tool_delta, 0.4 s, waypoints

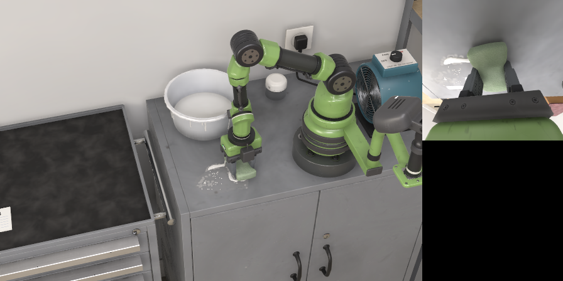R 63 1332 1243, 0 100 0, 92 0 39, 41. Camera 1347, -1 71 71, 100 1 0

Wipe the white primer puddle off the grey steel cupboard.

R517472501500500500499
